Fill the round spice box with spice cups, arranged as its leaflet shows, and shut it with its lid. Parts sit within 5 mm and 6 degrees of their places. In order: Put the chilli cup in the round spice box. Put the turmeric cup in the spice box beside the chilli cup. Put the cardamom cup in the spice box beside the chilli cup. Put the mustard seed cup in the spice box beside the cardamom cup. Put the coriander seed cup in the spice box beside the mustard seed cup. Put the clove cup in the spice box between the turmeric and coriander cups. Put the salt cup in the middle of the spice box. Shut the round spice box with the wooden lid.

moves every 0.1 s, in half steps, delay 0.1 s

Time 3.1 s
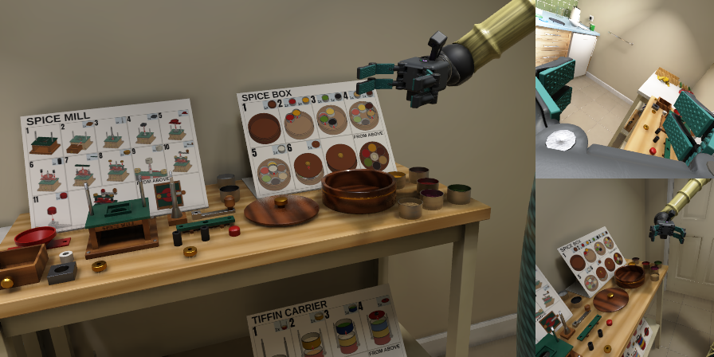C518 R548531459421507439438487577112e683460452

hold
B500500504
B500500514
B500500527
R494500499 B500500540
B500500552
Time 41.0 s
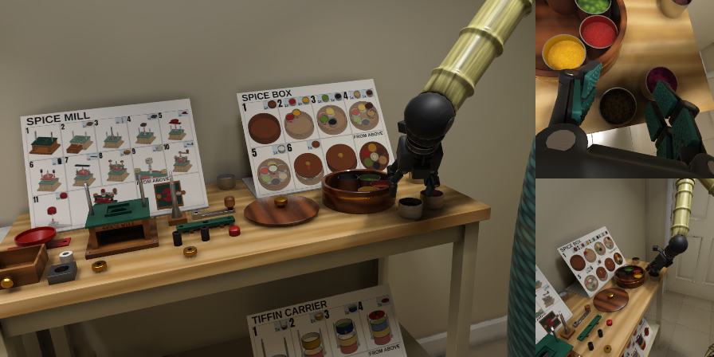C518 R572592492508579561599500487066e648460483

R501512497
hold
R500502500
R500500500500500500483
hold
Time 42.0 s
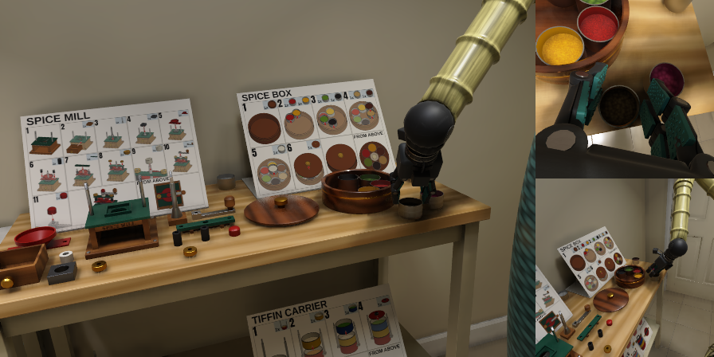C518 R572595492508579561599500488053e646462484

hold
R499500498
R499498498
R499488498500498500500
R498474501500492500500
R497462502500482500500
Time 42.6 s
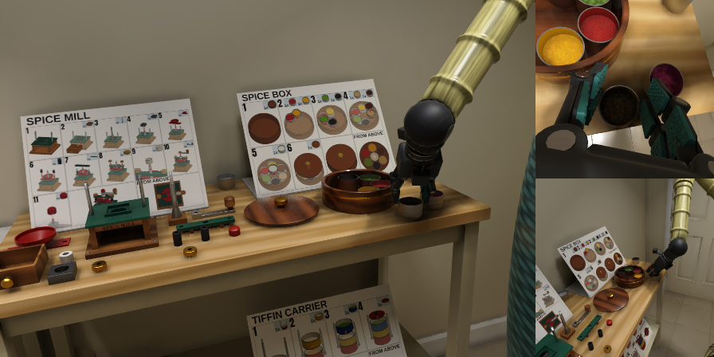C518 R572594492507579561599500488053e647462484

R493454504500470500500
R489452509500464500500
R484454515500462500500
R480458520500462500500
R475464524501462502500
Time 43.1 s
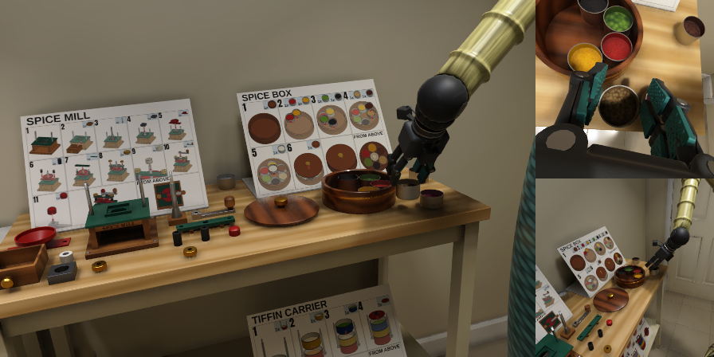C518 R569582494489580559598500518053e668459476

R473470527501462502500
R472476530503462501500
R470482531500462500500
R469486530500462500500
R469490532501462502500
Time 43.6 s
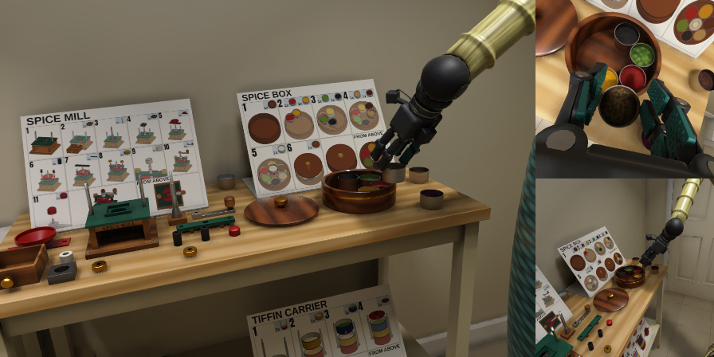C518 R562576501471579553588500548053e678461475

R470494534501462502500
R468498535500462500500
R467502534500462500500
R467504534500462500500
R469510532500462500500
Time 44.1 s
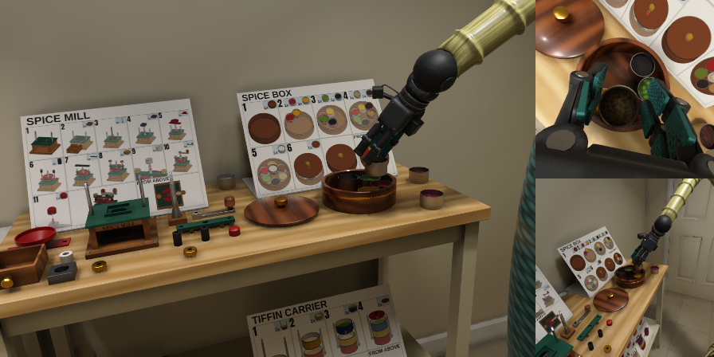C518 R554575510454579540565500576053e681463475

R470514531500464500500
R474516529501468502500
R479512523501478502500
R488508515501486502500
R496504505
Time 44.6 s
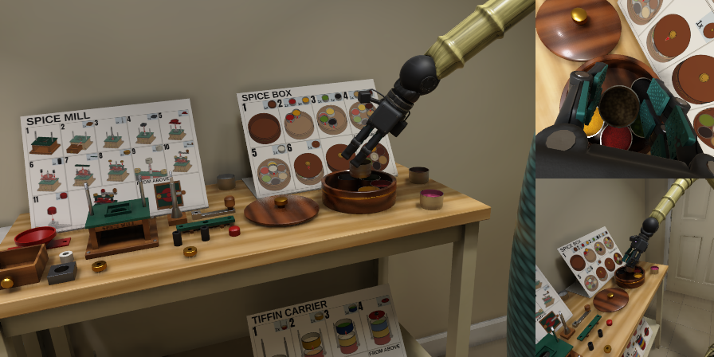C518 R546578518444579524540500592053e674463478

R499502498500498500500
R499498498
hold
hold
R485502503
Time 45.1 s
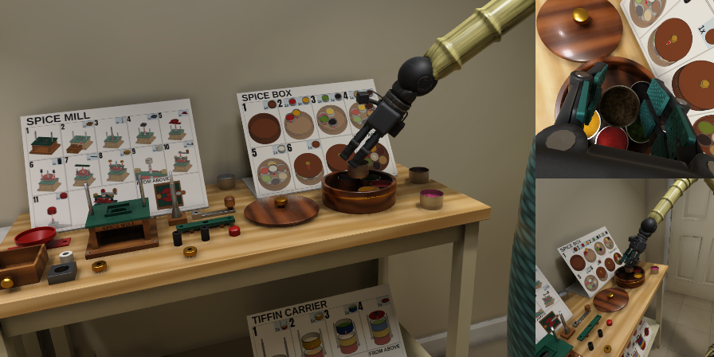C518 R546579519443579523537500593053e675466480

R467502505
R451504508
R446506509
R455508508
R467506505e458494506
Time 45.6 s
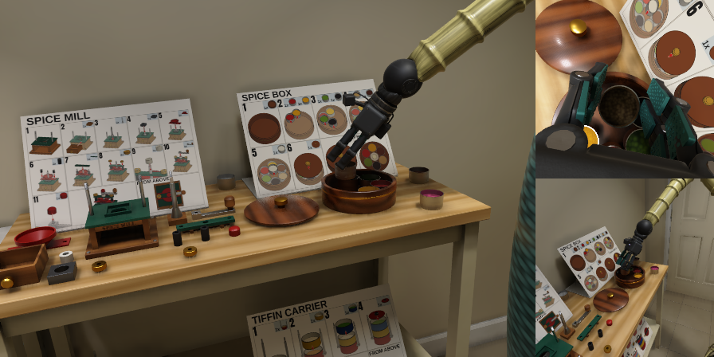C518 R535580521444579523537500593053e662464483

R485512503e471494503
R496518501e478496503
R500526500e479498504
R499528498e477502505
R499528498
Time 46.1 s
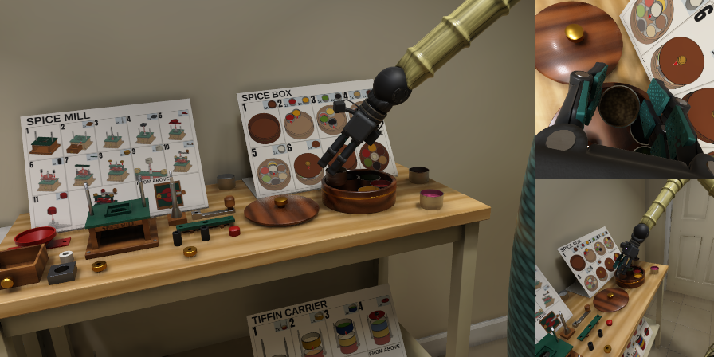C518 R532584522443579523537500593053e656464484

R500522500
R501520502
R499516503500500500510
R498508501500500500503
hold
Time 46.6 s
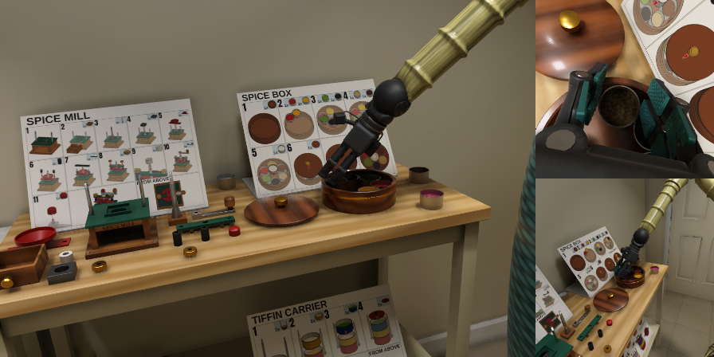C518 R532591522443579523537500593058e654467487

hold
R500500500
hold
hold
hold
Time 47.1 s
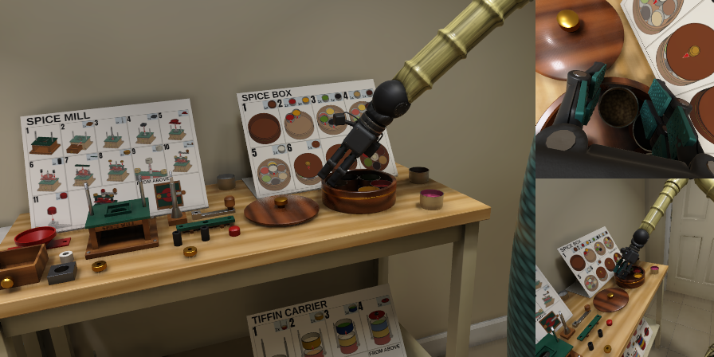C518 R532591522443579523537500593056e654467487

hold
R500486500
R506470501500504500500
R525462510500516500500
R550466518500528500510
R566474528500536500500
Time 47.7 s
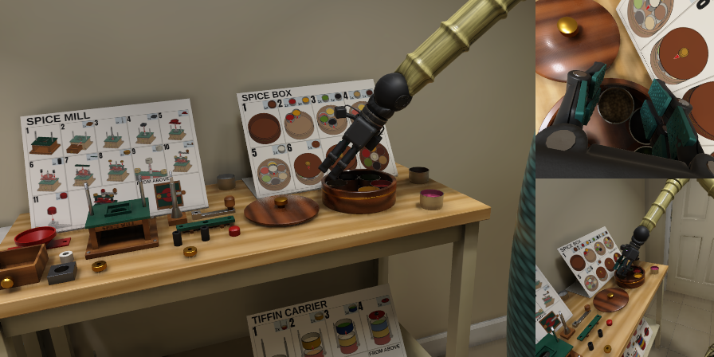C518 R535586523444579526542500591056e657464484

R573484531500538500500
R571492528502538499500
R569496529503538501500
R568500527502538499500
R569504529500538500500
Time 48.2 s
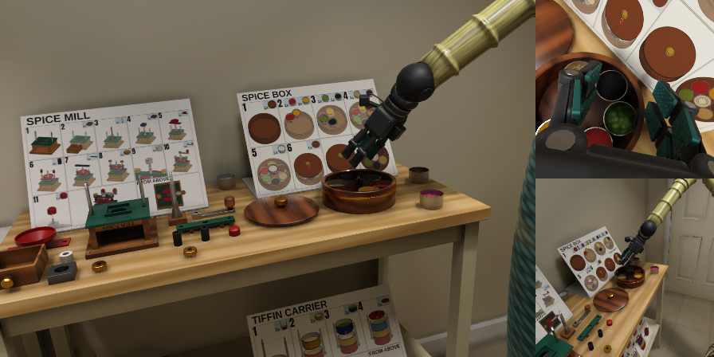C518 R553582531456578543570500572066e675468482

R568506527500538500500
R570508526502538499500
R571506528502538499500
R571510528502540499500
R572512529502540499500
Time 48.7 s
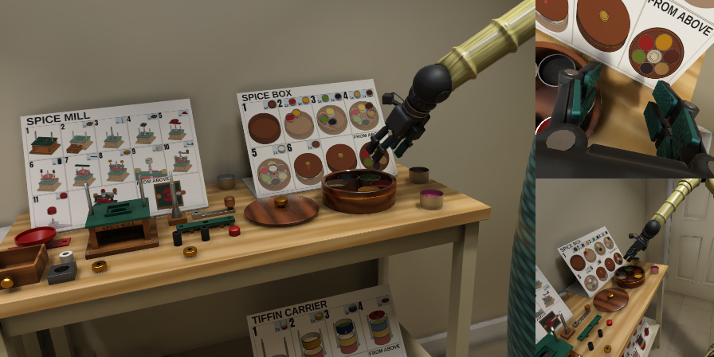C518 R572583539472578556590500544066e686473481

R571512528500538500500
R570514526500536500500
R566514524502532499500
R551512519502524499500
R532508512502516499500
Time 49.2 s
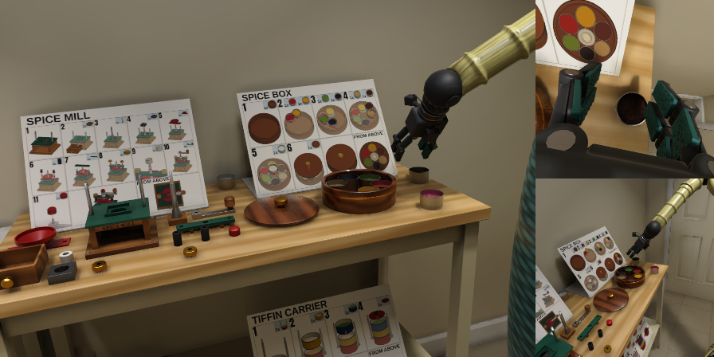C518 R590587546492577563599501512066e693478480

hold
R503500501
hold
hold
R501514497
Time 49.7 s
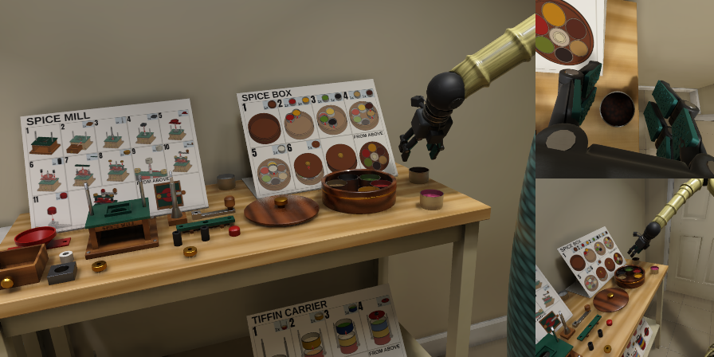C518 R595588548496577564600500505066e694478480

R501526497
R501530497e490508511
R502526499
R501520497
R499512498
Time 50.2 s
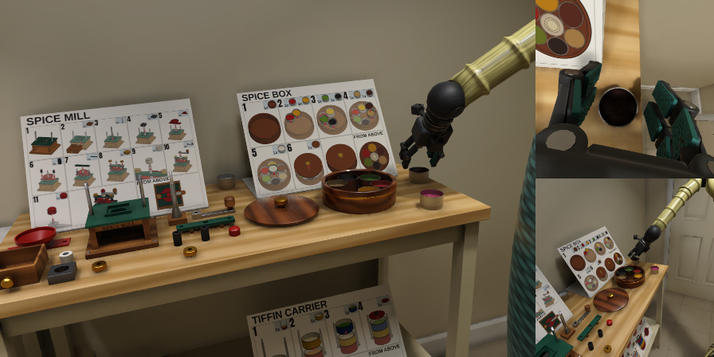C518 R595594547497577564600500505066e692481483

hold
R500500500
R499498498500502500483
hold
R499500498
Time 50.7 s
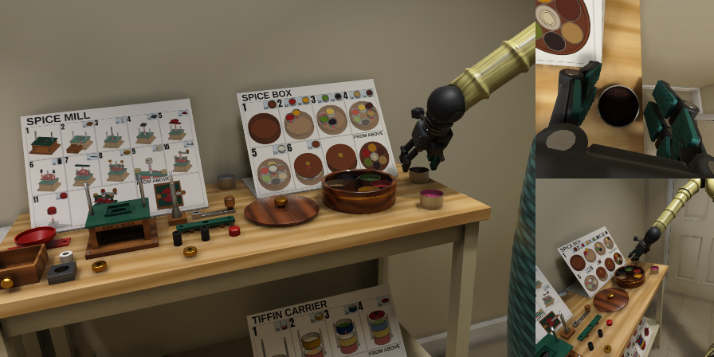C518 R595595547497577564600500504058e692481483

hold
hold
R500500500500500500495
hold
hold
R499484498
